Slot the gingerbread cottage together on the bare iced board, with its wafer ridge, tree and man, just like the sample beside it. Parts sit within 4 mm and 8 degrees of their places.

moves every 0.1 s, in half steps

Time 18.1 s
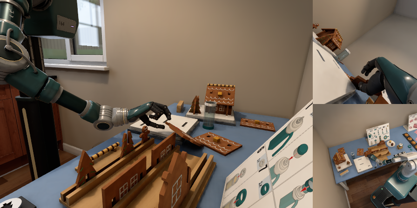C515 R510557406585552493552417521025t515527624i523567626m507567625r490540566l478540559e400503366

R507504500
R507504500502502499500
R508504501
R508504501
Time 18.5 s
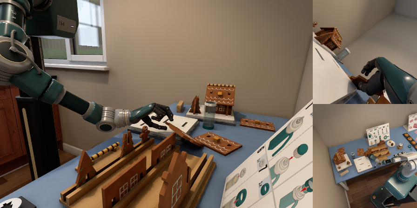C515 R512558405586551493552417519025t515527624i523567626m507567625r490540566l478540559e402504368

R507504500
R507504500
R507504500
R508504501
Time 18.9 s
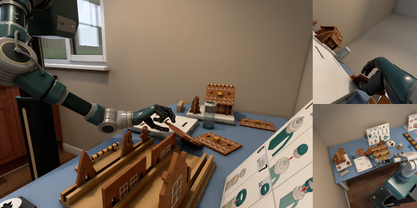C515 R514559405586551493552417519025t515527624i523567626m507567625r490540566l478540559e403504369

R508504501
R506502501
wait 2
R498498501
hold
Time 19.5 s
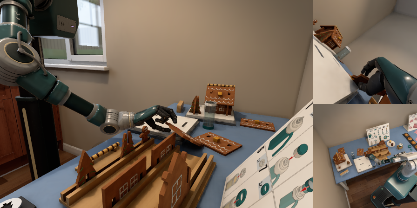C515 R515560405586551493552417519025t515527624i523567626m507567625r490540566l478540559e405504370

hold
R498500501
hold
R498498501
R498498501
hold
Rt500503500i500496500m500497500
Rt500504500i500494500m500496500
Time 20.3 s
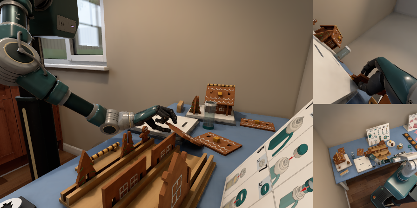C515 R515560404586551493552417519023t515528624i523565626m507566625r490540566l478540559e405504370

Rt500504500m500496500
Rt500504500i500494499m500495500
Rt500503500i500494500m500495500
Rt500504500m500495500
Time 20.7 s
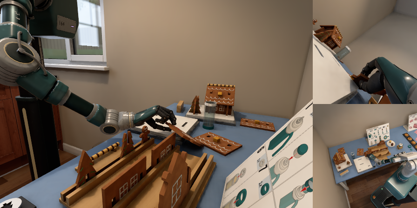C515 R515560404586551493552417519011t515532624i523558626m507560625r490540566l478540559e405504370

Rt500504500i500495500m500495500
Rt500504500i500494500m500495500
Rt500504500i500494500m500495500
Rt500499500i500500499m500495500
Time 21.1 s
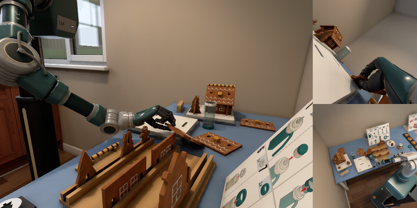C515 R515560405586551493552417519005t515534625i524554627m507555626r490540566l478540559e405504370

Rt500506498i499496498m499498499
Rt501514495i498494497m499496497r500500498l501500498
Rt502521493i498491497m499494496r500500497
Rt502520493m500493496l501500497
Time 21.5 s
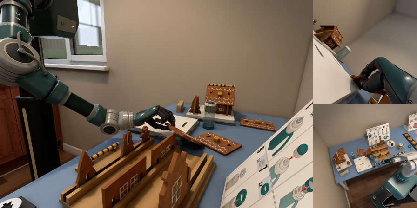C515 R515560404586551493552417519003t515536624i524554626m506555625r490540564l479540557e405504370

R498494501i498490496m500492496r500500497
R497480502i498489496r500500497l500500498
R497466502m499492496l500500498
R500458503r500500497l500500498
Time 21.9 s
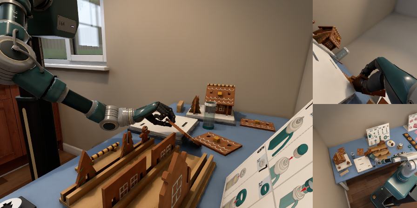C515 R515555404585551493552417519003t516536624i525553626m507555625r491540561l479540555e403503368

R500456503
R500460503r500500497l500501498
R500468503
R498480504
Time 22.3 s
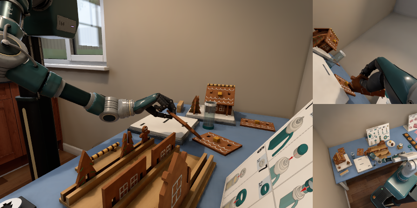C515 R515548404585551493552417519003t516536624i525553626m507555625r491540558l479541553e401500364

Rr499501499l500501498
R498496501
hold
Ri496489495r500501499
hold
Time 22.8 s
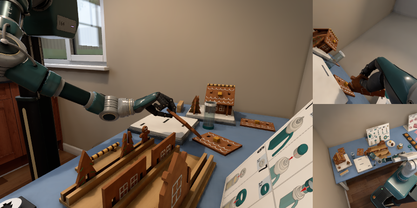C515 R515547404585551493552417519003t516536624i525553626m507555625r490541557l478541551e401500364

R499496506500502500500
R499484516506504508500r500502499
R498472526514506517500
R499460537524510527500
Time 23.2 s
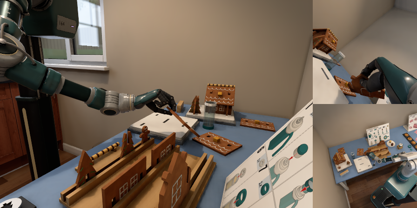C515 R515544407582557493557419513003t515536624i523554626m507554625r490542556l478541551e400500364

R499454547531512534500e507490493
R499452550537512535500e521484492
R501456546539514534500
R499462544542514532500
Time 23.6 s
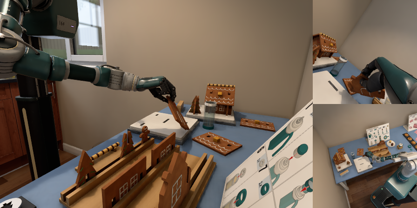C515 R515536417565576504576436488003t515536624i523554626m507554625r490543556l478541551e403498363

R498464546545514529500
R496466547547512528500
R497468548548512523500e526496509
R499472550550514519500
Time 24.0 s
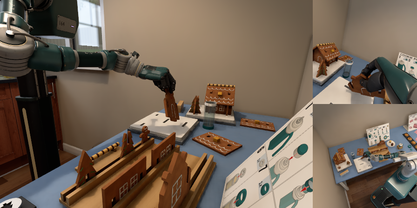C515 R514529427550582527584461462003t515536624i523554626m507554625r490543556l478541551e409497364

R497480551550514516500
R495492552548512513500
R494508551543510509500
R496526532531508505500
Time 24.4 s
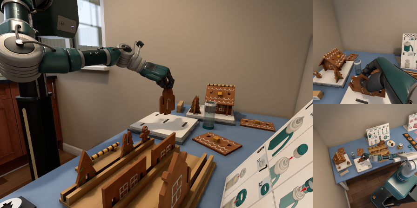C515 R513527439546572551583487445003t515536624i523554626m507554625r490543556l478541551e410502370

R498536514518506502500e486518515
R498534504510502500500e489510508
R497528502e492508506
R497516502e497504502
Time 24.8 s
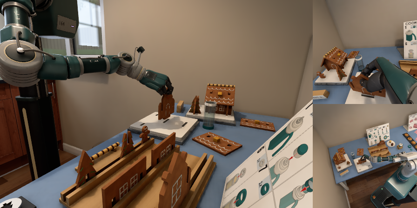C515 R513534441546568557581493442003t515536624i523554626m507554625r490543556l478541551e407505373

Re501502502
R500498503
hold
hold
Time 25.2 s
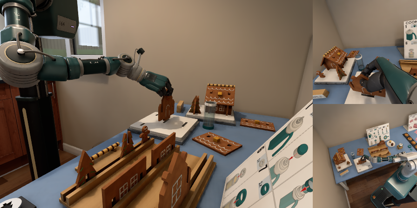C515 R513535441546568557581493442003t515536624i523554626m507554625r490543556l478541551e407506373

R498500501
R498502501503498500500
R501506502504496502500
R501506502504496502500
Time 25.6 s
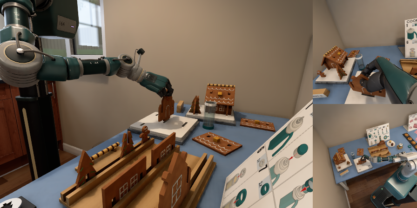C515 R513535441545567559582494444003t515536624i523554626m507554625r490543556l478541551e407505373

R500504503503496500500
hold
R497500502
hold
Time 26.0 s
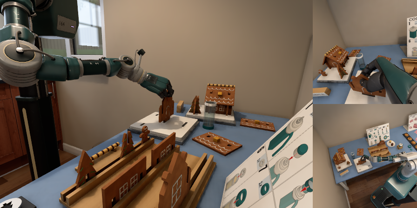C515 R514536441544567561583495445003t515536624i523554626m507554625r490543556l478541551e407505372

hold
hold
R498500501
R500502503
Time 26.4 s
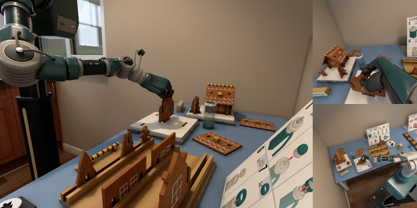C515 R514536441544567560583495445003t515536624i523554626m507554625r490543556l478541551e407505372

R498504504
R498504504
R497506502
R498508501
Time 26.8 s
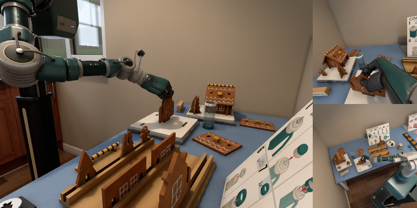C515 R513537441544566561583495445003t515536624i523554626m507554625r490543556l478541551e407505373

R500498503
Ri498490496
hold
hold
R497500502
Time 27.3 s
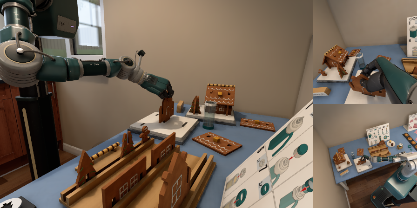C515 R514537441544567561583495445003t515536624i524554626m507554625r490543556l478541551e407505373

hold
hold
R498498504500498500500
R496496505
hold
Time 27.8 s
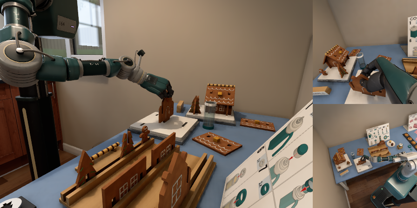C515 R513537442543567561584495446003t515536624i524554626m507554625r490543556l478541551e407505372

hold
R498500501
R498504501
R498506501
R498508501
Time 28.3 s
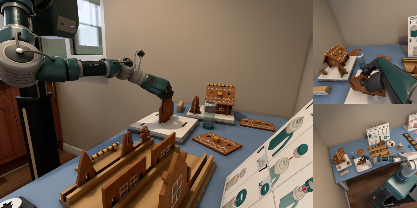C515 R513538441543566561584495446003t515536624i524554626m507554625r490543556l478541551e407506373

R498508501
R498508501502500499500
R498508501
R498508501
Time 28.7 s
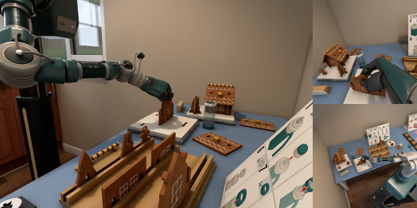C515 R513540441543566562584496446003t515536624i524554626m507554625r490543556l478541551e406506373

R498506501
R497506502
R500498503
hold
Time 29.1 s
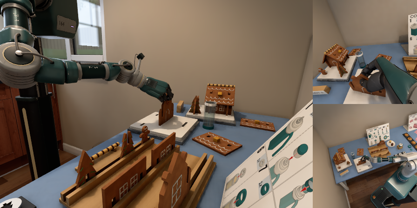C515 R513540441543566562584495446003t515536624i524554626m507554625r490543556l478541551e406506373

R498500501
R497500502
hold
hold
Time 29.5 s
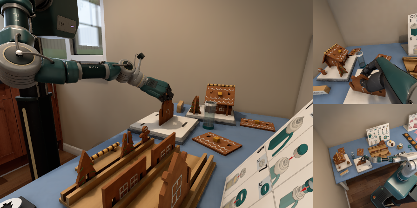C515 R513540441543566562584495446003t515536624i524554626m506555625r490543556l478541551e406506373

Rt502512496i499493498m499494497
Rt500503499i500498499m500499499
Rt500499500i500501500m500501500
Rt500499500i499502500m500501500
Rt500498500i499502500m500502500
Rt500498500i500502500m500502500
Rt500493500i500509500m500508500r500499502l500499501
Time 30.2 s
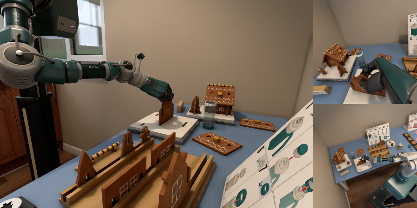C515 R513540441543566562584496446008t515533624i523556626m507557625r490543556l478541551e406507373

Rm500508500r500497503l500498505
Rt500497500r500498506
Ri500503499r500499504
hold
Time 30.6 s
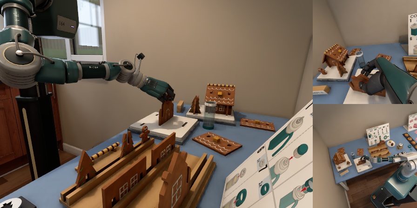C515 R513540441543566562584496446021t515528624i524565626m507565625r490540561l478539555e406507373

Rr500501504l501500502
hold
hold
R490482490r500500502l500500502
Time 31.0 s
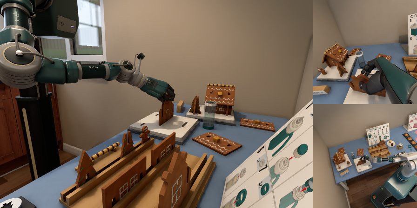C515 R513540441543566562584496446021t515529624i524565625m507565625r490541565l479539557e406507373

R482464478r500499501
R478454469
R477454460498500501500l500500501
R481458435496500505500
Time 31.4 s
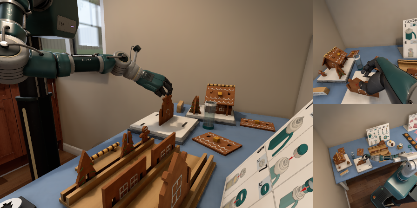C515 R509531434543566561584495445021t515529624i524565625m507565625r490540566l478539559e402501366

R484464408495498506500e480428426
R488470386492498506500e475414422
R490476378492500506500e469410429
R492480374490500507500
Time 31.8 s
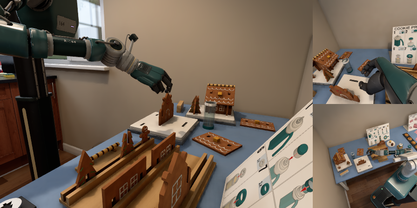C515 R507525411540571558584496446021t515529624i524565625m507565625r490540566l478539559e397485350

R492484374490500507500
R493486375490500510500
R494486374490500510500
R495488371489500508500
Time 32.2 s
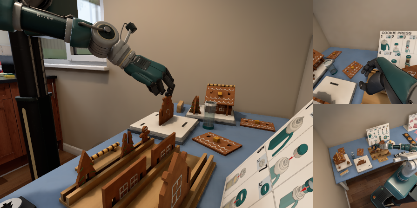C515 R505523383535578552585498447021t515529624i524565625m507565625r490540566l478539559e391468341

R495492371489500508500
R494494374489500508500
R494496374489500508500
R497500375489500508500
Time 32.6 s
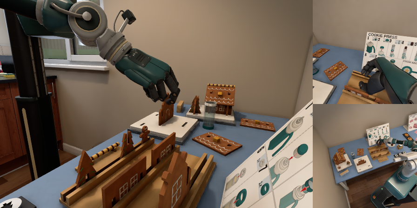C515 R505522354530584546585498447021t515529624i524565625m507565625r490540566l478539559e389459339

R498504376489500508500
R500510378489500508500
R501516380490500507500e539520510
R505528389492500506500e553530516
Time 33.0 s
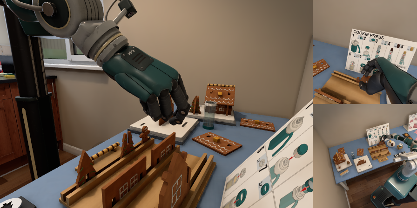C515 R505525326525588539585500447021t515529624i524565625m507565625r490540566l478539559e393461340

R507538409492498506500
R507540451493500505500
R507534485494500502500
R501520502496500501500
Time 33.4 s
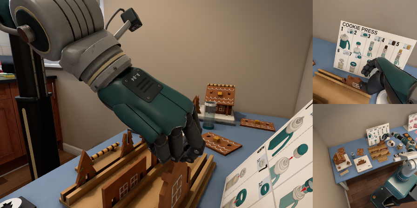C515 R507533313522590536585500447021t515529624i524565625m507565625r490540566l478539559e403467344

R498506504
R497500502
hold
hold
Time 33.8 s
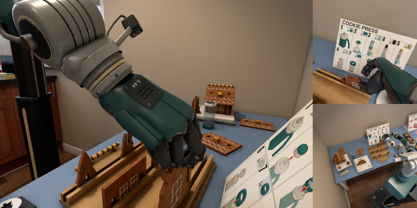C515 R507535313522591536585500447021t515529624i524565625m507565625r490540566l478539559e404468344

hold
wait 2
R496496505
R496496508
hold
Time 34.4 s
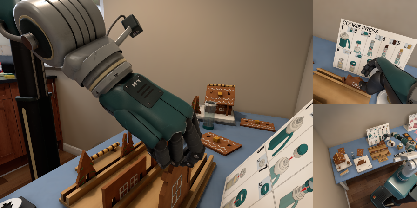C515 R507534313522591536585500447021t515529624i524565625m507565625r490540566l478539559e403468344

R498496504
hold
R498500504
R501512509
R504526517
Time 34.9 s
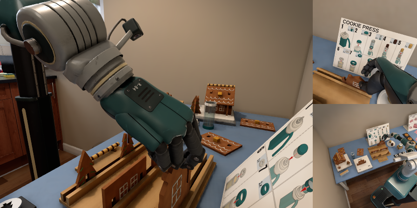C515 R507536314522591536585500447021t515529624i524565625m507565625r490540566l478539559e404468344

R505530518
R504526517
R501514512
hold
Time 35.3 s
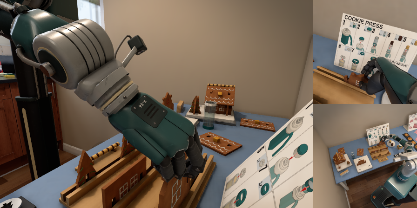C515 R508541316522591536585500447021t515529624i524565625m507565625r490540566l478539559e406471346

R498498504
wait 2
Rt500503500i500499500m500497500
Rt500505500i500496500m500495500
hold
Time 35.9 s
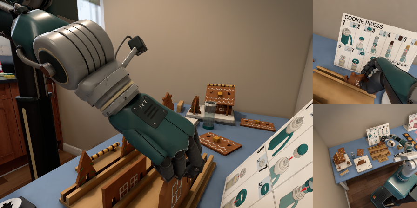C515 R509542316522591536585500447015t515532624i524563625m507562625r490540566l478539559e406472346

Rt500504500i500496500m500495500
Rt500504500i500496500m500495500
Rt500504500i500496500m500495500
Rt500504500i500496500m500495500
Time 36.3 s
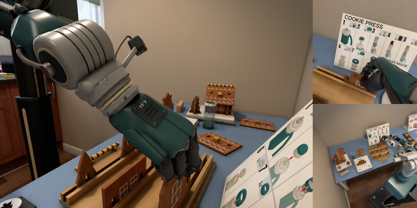C515 R509541316522591536585500447007t515536625i524558625m507557626r490540566l478539559e406472346

Rt500499500i500496500m500499500
Ri500496500
Ri500496500
hold
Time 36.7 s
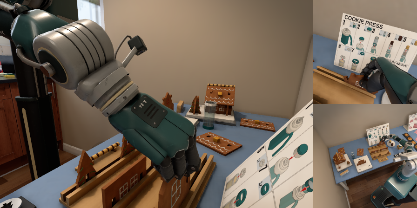C515 R508541316522591536585500447007t515534625i524555626m507556626r490540566l478539559e406471346

Rt500509497i499498499m499496498l501500499
Rt501517495i498496498m499493497r500500497l501500497
Rt502521493i498493497m499491496
R498492504i498492497r500500497
